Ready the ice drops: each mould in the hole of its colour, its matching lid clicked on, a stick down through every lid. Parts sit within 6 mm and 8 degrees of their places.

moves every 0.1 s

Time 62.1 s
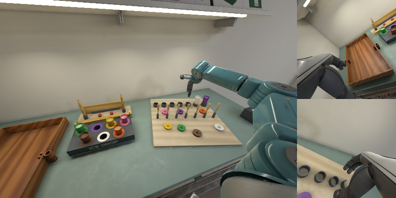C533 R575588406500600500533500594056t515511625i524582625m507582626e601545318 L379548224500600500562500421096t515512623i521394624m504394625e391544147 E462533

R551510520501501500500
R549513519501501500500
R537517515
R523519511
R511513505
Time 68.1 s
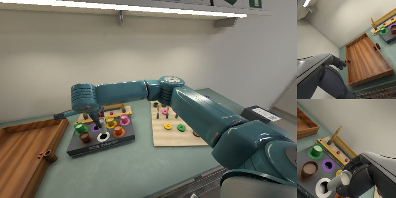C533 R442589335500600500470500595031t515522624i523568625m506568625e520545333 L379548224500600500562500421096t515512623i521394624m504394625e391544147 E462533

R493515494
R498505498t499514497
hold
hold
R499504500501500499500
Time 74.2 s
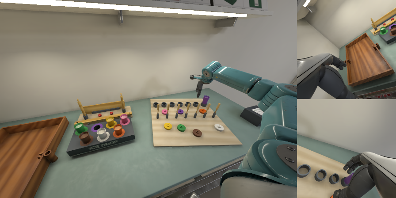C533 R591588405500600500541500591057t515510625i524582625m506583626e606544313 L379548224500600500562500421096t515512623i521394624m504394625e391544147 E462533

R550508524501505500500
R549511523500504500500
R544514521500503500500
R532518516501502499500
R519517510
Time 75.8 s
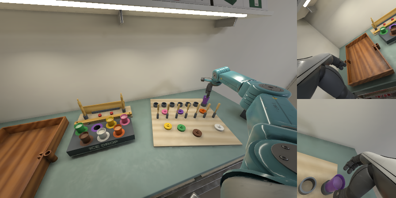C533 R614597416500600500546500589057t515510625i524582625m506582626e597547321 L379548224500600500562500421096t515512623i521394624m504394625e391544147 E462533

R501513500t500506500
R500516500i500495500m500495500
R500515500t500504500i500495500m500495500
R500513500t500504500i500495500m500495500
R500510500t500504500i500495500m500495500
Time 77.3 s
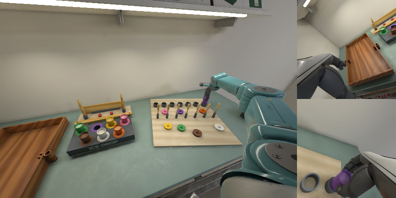C533 R614606416500600500546500589031t516522624i524569625m506568625e596550322 L379548224500600500562500421096t515512623i521394624m504394625e391544147 E462533

R500494500
R499483500
R498472500
R495466499
R485464497
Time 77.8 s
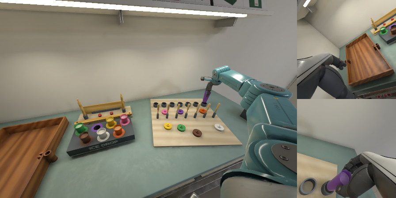C533 R612594416500600500546500589031t516522625i524568626m506568626e597547321 L379548224500600500562500421096t515512623i521394624m504394625e391544147 E462533

R471465495499499500500
R459469493499498500500
R451477492500497500500
R448485491500496500500
R446490491500496500500
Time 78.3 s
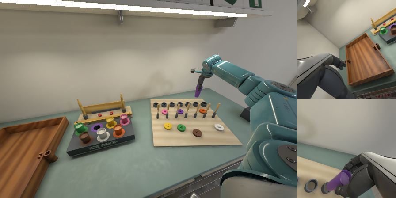C533 R589581412501600500542499591031t516522625i524568626m506568626e599545320 L379548224500600500562500421096t515512623i521394624m504394625e391544147 E462533

R445493491500496501500
R444496491499496501500
R445498491499496500500
R445500491499496500500
R445501490500495500500
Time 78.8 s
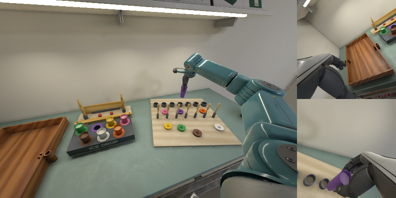C533 R560580407501600500535500594031t516522625i524568626m506568626e594545324 L379548224500600500562500421096t515512623i521394624m504394625e391544147 E462533

R445501489500495500500e483497512
R446501488499495501500e480497513
R446499487499495501500
R446501486500495500500
R446501485500495500500
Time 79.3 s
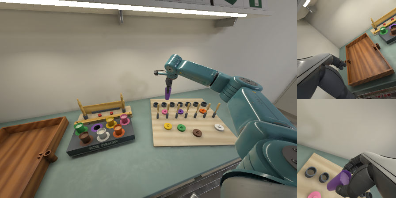C533 R531580400500600500526500596031t516522625i524568626m506568626e583545331 L379548224500600500562500421096t515512623i521394624m504394625e391544147 E462533

R446501484500494500500
R447500483500494500500
R448500481500495500500
R448500480499495501500
R448501480499495501500
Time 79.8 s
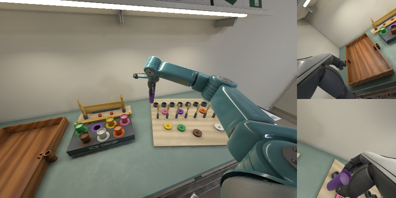C533 R503580390500600500517500599031t516522625i524568626m506568626e567546336 L379548224500600500562500421096t515512623i521394624m504394625e391544147 E462533

R449501479500495500500
R449501477500495500500
R449500476500495500500
R450500475500495500500
R451500474500495500500
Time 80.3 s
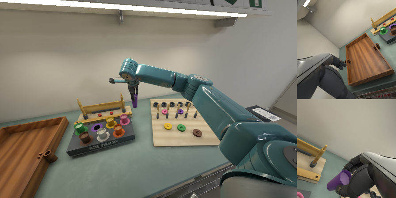C533 R476581377500600500508500600031t516522625i524568626m506568626e547546338 L379548224500600500562500421096t515512623i521394624m504394625e391544147 E462533

R451501473500495501500
R451501473500496501500
R452502473500496500500
R452503473500496500500
R452504473500496500500
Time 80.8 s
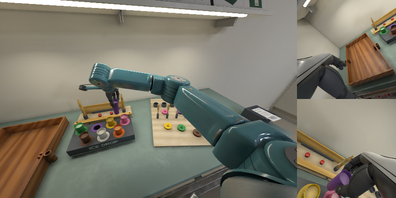C533 R450582363500600499500501600031t516522625i524568626m506568626e525545334 L379548224500600500562500421096t515512623i521394624m504394625e391544147 E462533

R452506473500497500500
R452509473501497501500
R453513474501497501500
R462518478
R474522485
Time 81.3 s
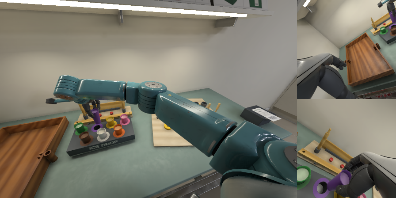C533 R427589350500600500496500600031t516522625i524568626m506568626e503546323 L379548224500600500562500421096t515512623i521394624m504394625e391544147 E462533

R486519492
hold
hold
hold
R500500501
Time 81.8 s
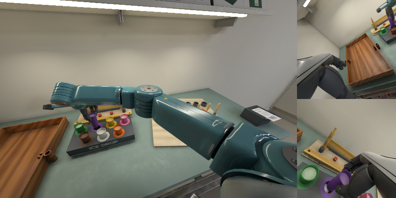C533 R425592348500600500496500600031t516522625i524568626m506568626e499548320 L379548224500600500562500421096t515512623i521394624m504394625e391544147 E462533

R500501500
R500504500
R500508500501500499500
R500513501
R500517500501500500500
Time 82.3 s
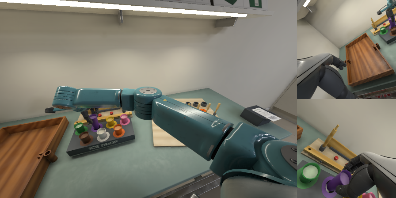C533 R425596349501600501496499600031t516522625i524568626m506568626e499550320 L379548224500600500562500421096t515512623i521394624m504394625e391544147 E462533

R501518500
R500518500
R500516500
R500514499
R500509500
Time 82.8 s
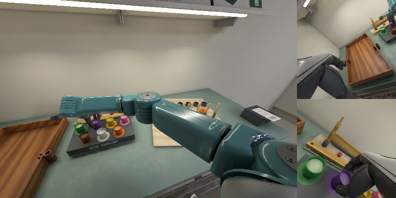C533 R425605349500600502496499600031t516522625i524568626m506568626e499554319 L379548224500600500562500421096t515512623i521394624m504394625e391544147 E462533

R500506500
hold
hold
R500500500t500511498i500495499m500494498
R500499500t500504500i500498500m500498500
Rt500499500i500501500m500501500
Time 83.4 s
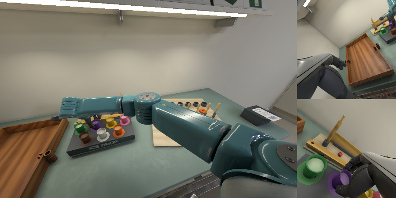C533 R425606349500600502496498600033t516521625i524569626m506569626e499555319 L379548224500600500562500421096t515512623i521394624m504394625e391544147 E462533

R500499500t500499500i499501500m500501500
Rt500499500i500502500m500502500
Rt500498500i500503500m500502500
Rt500495500i500507500m500507500
Rt500490499i500511499m500512499
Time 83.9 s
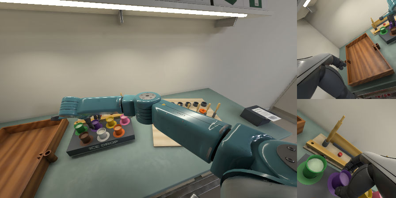C533 R425606349500600502496498600043t515516625i524575626m506575626e499555319 L379548224500600500562500421096t515512623i521394624m504394625e391544147 E462533

Rt500492499i500510499
R501499500t500496500i500506500
hold
hold
hold
R500489500t500498500i500502500m500503500
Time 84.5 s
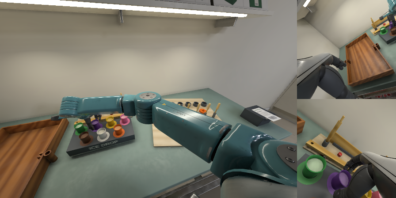C533 R425605349500600502496498600057t515511625i524583626m506583625e500554319 L379548224500600500562500421096t515512623i521394624m504394625e391544147 E462533

R502478500t500497500i500503500e503492503
R513476501e513493511
R526483502500499500500i500501500
R539489504500497500500
R548493505499495499500
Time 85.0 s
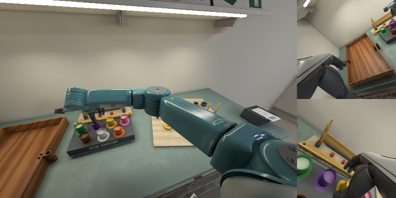C533 R435596350500600502494498600063t515508625i524586626m507585625e510552327 L379548224500600500562500421096t515512623i521394624m504394625e391544147 E462533

R553495505499493499500
R554497505499491499500
R554498505499490499500
R553499504499489500500
R554500504499488500500
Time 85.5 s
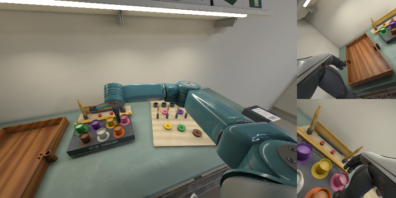C533 R463594352500600502478498597063t515508625i524586626m507586625e541552338 L379548224500600500562500421096t515512623i521394624m504394625e391544147 E462533

R554500505499488499500
R554501505499488499500
R553502505499488499500
R553503505499488500500
R553504505499488500500
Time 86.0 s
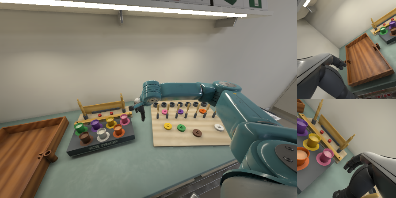C533 R491595355500600501456499590063t515508625i524586626m507586625e576550333 L379548224500600500562500421096t515512623i521394624m504394625e391544147 E462533

R553506504499489500500
R552508504499490500500
R551513505499490499500
R550517505500491499500
R546525504500493500500
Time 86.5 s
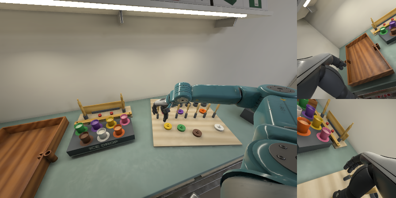C533 R519601357500600500440500580063t515508625i524586626m506586625e603546316 L379548224500600500562500421096t515512623i521394624m504394625e391544147 E462533

R538530503499494500500
R525532502
R513528502500499500500
R505517501
hold
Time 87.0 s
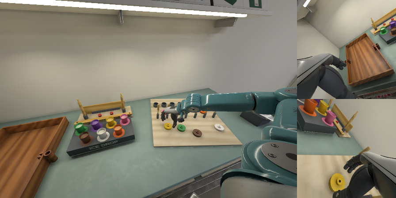C533 R531614358500600500435500576063t515508625i524586626m507586625e609544309 L379548224500600500562500421096t515512623i521394624m504394625e391544147 E462533

hold
hold
R499508501t500504500i500496500m500495500
R500515501
R500516500t500504500i500496500m500495500
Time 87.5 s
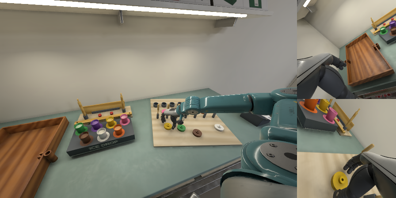C533 R531618359500600500436500577056t515511625i524582626m506581625e608545310 L379548224500600500562500421096t515512623i521394624m504394625e391544147 E462533

R500512500t500504500i500495500m500495500
R500508500t500504500i500495500m500495500
R500504500t500504500i500495500m500495500
Rt500504500i500495500m500495500
Ri500494500m500495500
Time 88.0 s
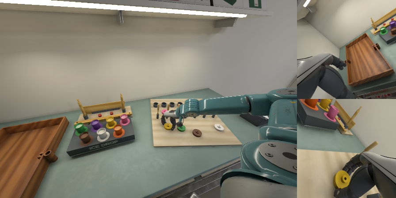C533 R530621359500600500436500577047t515513625i524576626m506575625e608546311 L379548224500600500562500421096t515512623i521394624m504394625e391544147 E462533

Rt500500499i500494500m500501500
Ri500494500m500501500
Rt500505499i500498499m500498499
Rt500510500i499497499m500495499
Rt501513499i499495499m500494499
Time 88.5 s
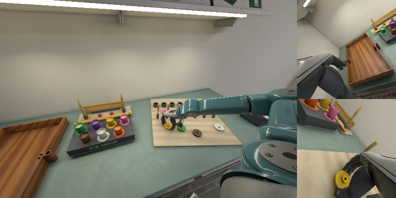C533 R530621359500600500436500576044t515514624i524574625m506574625e608546311 L379548224500600500562500421096t515512623i521394624m504394625e391544147 E462533

hold
Ri499493499m500494499
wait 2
R499488500
R496474500
R486464499
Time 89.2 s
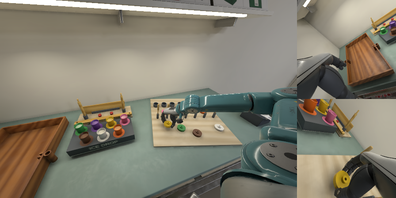C533 R529614359500600500436500577044t515515624i524573625m507574625e608545310 L379548224500600500562500421096t515512623i521394624m504394625e391544147 E462533

R475462498
R463466498
R457473499
R452480498
R450484498e460506532
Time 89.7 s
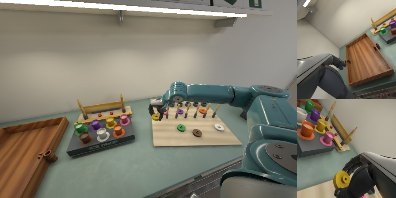C533 R508599357500600500436500576044t515515624i524573625m507574625e597548321 L379548224500600500562500421096t515512623i521394624m504394625e391544147 E462533

R449488498
R449490498
R449493497
R448494498
R448496498
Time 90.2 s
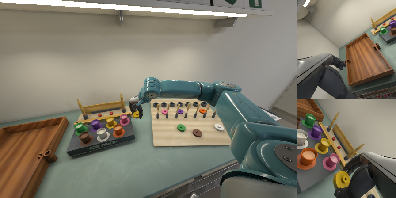C533 R480595356500600500436500577044t515515624i524573625m507574625e572551335 L379548224500600500562500421096t515512623i521394624m504394625e391544147 E462533

R448496497
R448497497
R448498497
R450500498
R453502498
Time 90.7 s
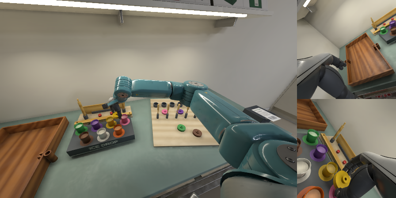C533 R453594355501600499436501577044t515515624i524573625m507574625e545552338 L379548224500600500562500421096t515512623i521394624m504394625e391544147 E462533

R462506498
R474508499
R488506500
R496502500
hold
hold
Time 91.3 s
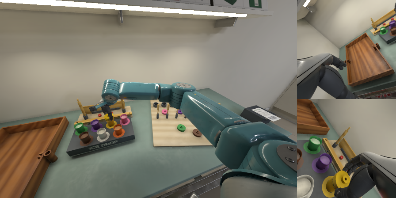C533 R444596354500600500436500577044t515515624i524573625m507574625e533553336 L379548224500600500562500421096t515512623i521394624m504394625e391544147 E462533

R499505500502500499500
R498510500504500498500
R498511500503500498500
R499509500
R500507500
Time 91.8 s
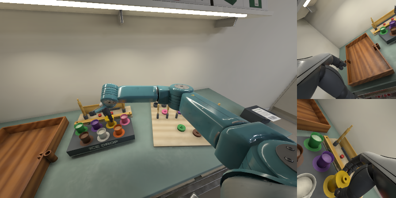C533 R443600355502600504436499577044t515515624i524573625m507574625e532554336 L379548224500600500562500421096t515512623i521394624m504394625e391544147 E462533

R501506500
hold
R500501500i500495499m499494498
hold
hold
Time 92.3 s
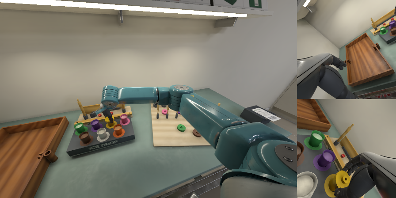C533 R443602355502600504436499576043t515515624i524573625m506573625e532555336 L379548224500600500562500421096t515512623i521394624m504394625e391544147 E462533

R500503500t501518497i499492498m500491497
R500506500t502524496i499489498m500488496
R500508500t502525495i499489498
R500510500
hold
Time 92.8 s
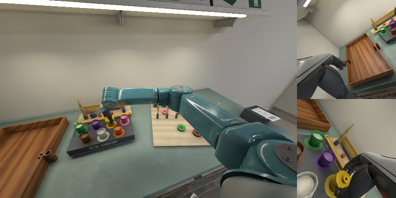C533 R443602355502600504436498576042t515515624i524572625m506573625e531556336 L379548224500600500562500421096t515512623i521394624m504394625e391544147 E462533

R501509500
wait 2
R501504500t501513498i499495499m500494498
R501500500t500499500i500499500m500499500
Ri500501500m500501500
Rt500499500i500502500m500502500
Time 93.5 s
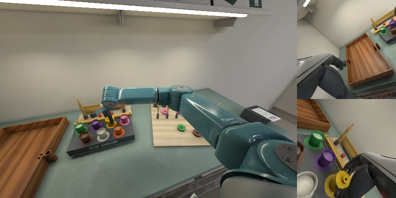C533 R443602355502600504436499576045t515513624i524573625m506573625e532555336 L379548224500600500562500421096t515512623i521394624m504394625e391544147 E462533

Rt500499500i500502500m500502500
R500500500t500498500i500503500m500502500
Rt500493500i500510500m500510500
Rt500495500i500510500
Rt500498500
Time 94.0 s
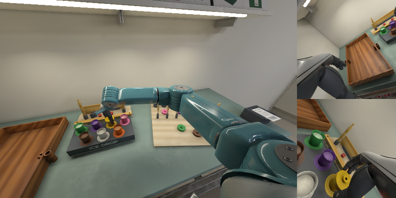C533 R443602355502600504436499576057t515509624i524581625m506581625e532555336 L379548224500600500562500421096t515512623i521394624m504394625e391544147 E462533

R500494500
R501480500
R506467503500502500500
R517465508500507500500
R526471512500512500500
